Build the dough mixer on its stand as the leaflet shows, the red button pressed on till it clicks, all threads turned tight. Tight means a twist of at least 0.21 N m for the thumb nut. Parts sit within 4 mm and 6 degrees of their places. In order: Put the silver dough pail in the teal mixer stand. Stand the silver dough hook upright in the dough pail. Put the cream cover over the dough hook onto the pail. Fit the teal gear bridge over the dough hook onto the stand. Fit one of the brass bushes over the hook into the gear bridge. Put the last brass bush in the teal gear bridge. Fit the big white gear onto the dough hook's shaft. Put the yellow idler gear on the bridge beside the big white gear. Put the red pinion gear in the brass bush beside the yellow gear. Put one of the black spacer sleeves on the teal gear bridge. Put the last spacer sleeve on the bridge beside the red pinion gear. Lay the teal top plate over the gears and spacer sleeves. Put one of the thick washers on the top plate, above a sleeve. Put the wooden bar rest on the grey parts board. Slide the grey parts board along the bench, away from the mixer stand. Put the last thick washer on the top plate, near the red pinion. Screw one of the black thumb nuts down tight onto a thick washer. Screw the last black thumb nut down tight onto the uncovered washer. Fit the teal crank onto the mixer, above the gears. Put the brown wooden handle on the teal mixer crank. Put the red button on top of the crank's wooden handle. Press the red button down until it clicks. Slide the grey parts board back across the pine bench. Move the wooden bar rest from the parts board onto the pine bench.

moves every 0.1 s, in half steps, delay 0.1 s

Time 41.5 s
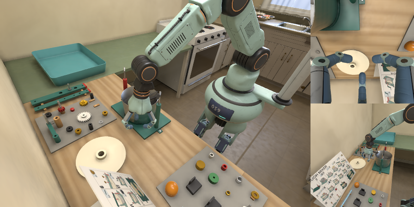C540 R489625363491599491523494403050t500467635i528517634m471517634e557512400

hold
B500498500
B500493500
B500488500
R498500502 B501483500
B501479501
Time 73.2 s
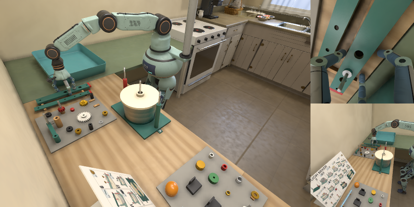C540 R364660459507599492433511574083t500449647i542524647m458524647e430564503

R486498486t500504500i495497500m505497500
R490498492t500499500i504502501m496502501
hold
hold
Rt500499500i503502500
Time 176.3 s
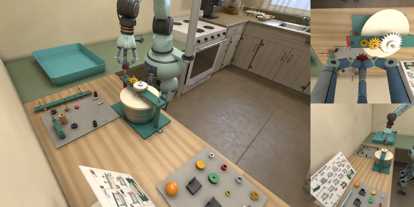C540 R468596435492599492523494403005t500490632i509505632m491506632e498487509

R506528500
R502512500
R500502500
hold
hold
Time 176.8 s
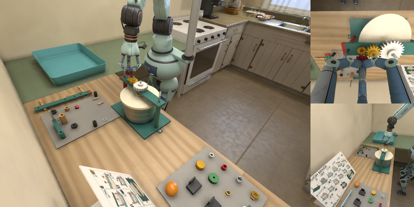C540 R471603436493599492523494403005t500490632i509505632m491506632e497489506

hold
R500502500500502498500
R500506502504506494500
R500508502506508492500i488495492
R500510502506508492500
R502510504506506494500
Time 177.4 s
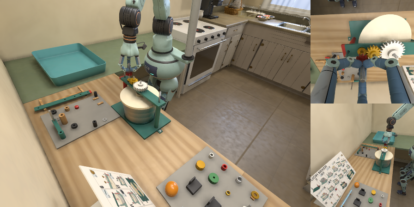C540 R471604436496600495519496402005t500490632i509505632m491506632e496489504

R500508502504504496500
R500506502502504498500
R500506500
R500506500
R500506500
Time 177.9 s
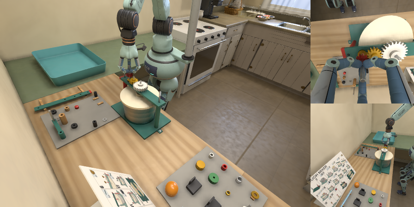C540 R471606436499600498515498401005t500490632i509505632m491506632e495491502

R500506500
R500506500
R500506500
R500506500
R500508500
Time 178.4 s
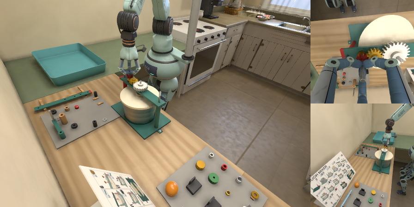C540 R471608436499600498515498401005t500490632i509505632m491506632e494491501

R500508500
R500510500
R500510500
R500508500
R500504500
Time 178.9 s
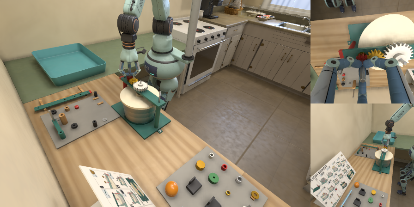C540 R471611436499600498515498401005t500490632i509505632m491506632e494492500

R500502500
hold
Rt501509493i488496491m511494493
hold
hold
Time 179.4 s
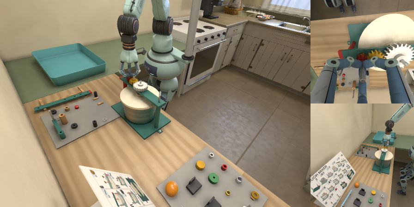C540 R471611436499600498515498401005t500490632i509505632m491506632e494493499

Rt500505496i492497495m507496496
R500498500t500501499i499499499m501499499
R500496500t500498500i502501500m499501500
R500494500t500496500i503502500m497502500
R500484500t500491500i507504499m493504499
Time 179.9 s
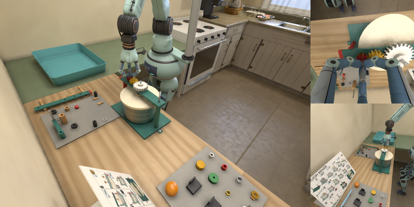C540 R471611436499600498515498401008t500489632i510506632m489507633e494493500

R498470498t500487500i510506500m490505500
R490456490t500490500m492504500
R478454476502498498500t500495501i505503501
R456484452
R438522428502496500500
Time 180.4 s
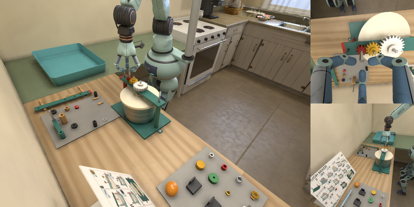C540 R467602433500600499515499401030t500476632i520512632m480512632e494491502

R432548422
R432558424500496500500
R434562426
R436566428498498502500
R438568428498496502500
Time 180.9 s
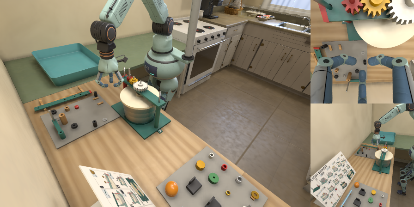C540 R449615412501600500518500402031t500477633i520512633m480512632e483509483

R440570432
R440576432500498500500
R444578436500496500500
R456578450
R470574466498498502500
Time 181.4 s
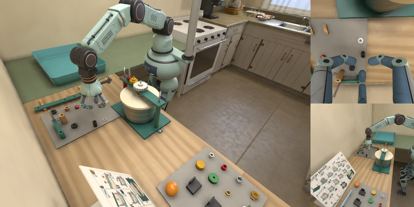C540 R433635394501600501522501402031t500477633i520512633m480512632e472540467

R484558482
R494540492
R498520498
R500508500
hold
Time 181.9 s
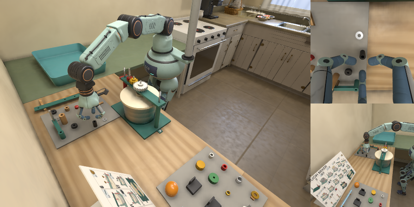C540 R430646391501600501522500403031t500477633i520512633m480512632e470557463

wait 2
R500512498
R500528496498500502500
R500540496
R500544498
R500540500
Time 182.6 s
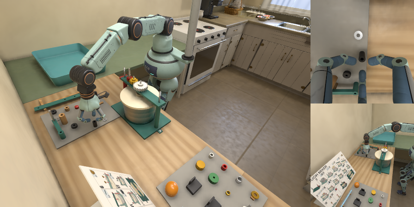C540 R430652390500600500522500403031t500477633i520512633m480512632e470560462

R500528500
R500518500
R500510500
R500504500
hold
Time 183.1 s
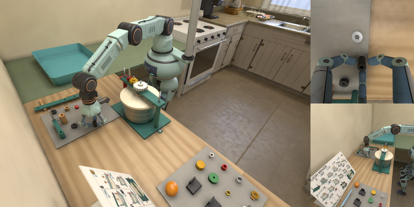C540 R430659390500600500522500403031t500477633i520512633m480512632e469566462

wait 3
Rt500506499i496497500m504497500
hold
Rt500505500i496497500
Rt500503500i496497500m504498500
Rt500503500i496498500m504498500
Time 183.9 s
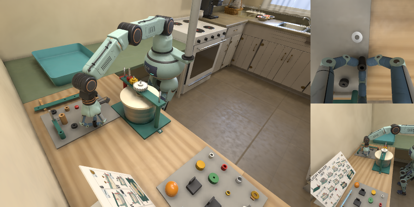C540 R430659390500600500522500403021t500482632i516509633m484509632e469566462

Rt500503500i496498500m504498500
Rt500499500i499500500m500499500
Rt500502498i495497496m504497497
Rt500506495i490494492m509495493
Rt500509494i488493490m512494491
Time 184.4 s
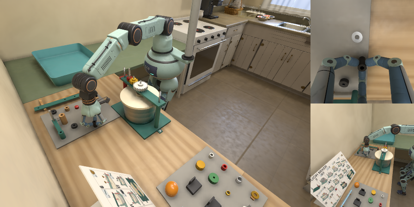C540 R430659390500600500522500403017t500483633i514508633m485508633e469566462

R500496500i489494492
R500488500m511495493
R502472500
R504456500i489493493
R516436500
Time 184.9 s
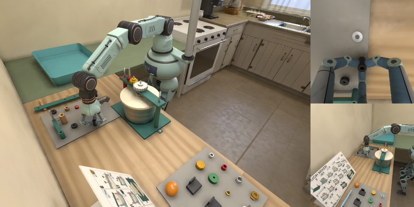C540 R430656390500600500522500403014t500484631i513507631m487507631e470563462

R534420500
R554410502
R574406504
R586406504
R594408502
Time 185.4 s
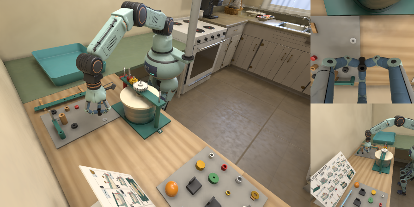C540 R442635390499600499522499402014t500484631i513507632m487507631e476541464

R596412502
R596414504
R598416504
R602418502
R602420502
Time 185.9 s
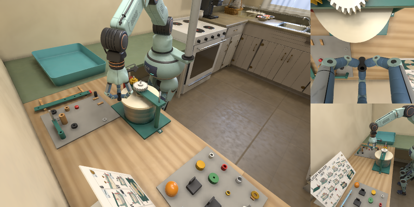C540 R468610391499600499522499403014t500484631i513507632m487507631e491519471

R602420502
R604424504
R606430504
R598456504
R584496502
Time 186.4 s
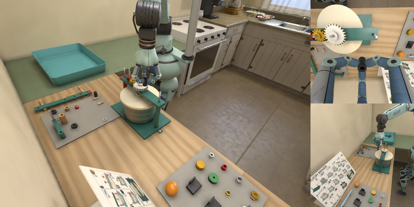C540 R500588392499600499522499402014t500484631i513507632m487507631e507507478

R556528500
R524538500
R504530500500498498500
hold
hold
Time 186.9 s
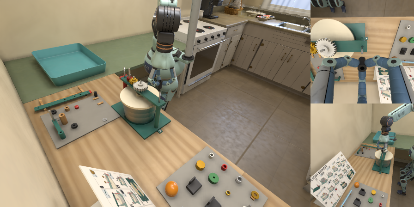C540 R510594393500600500523500403014t500484631i513507632m487507631e510508476

R500500500
hold
hold
R500502502
R502508502
R504510502
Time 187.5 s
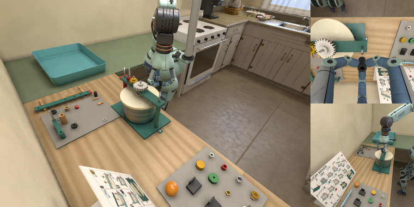C540 R510595393500600500523500403014t500484631i513507632m487507631e509508476

R504510502
R504510504502502498500
R504510504i489492492
R502510502
R504510502
